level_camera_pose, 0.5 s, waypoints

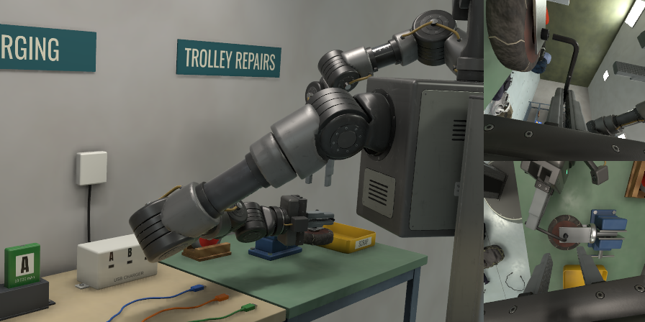R 206 280 1626, 0 100 0, -88 0 48, 40. L 226 360 1555, 92 0 39, 1 -100 -3, 6. Base. Camera 1352, 1 15 99, 100 -6 0
R551570656500600500412500548040 L557590639592500539501400497006 B500500500

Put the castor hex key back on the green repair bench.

R552570656500600499447501585040 L556587637592500539501400497000
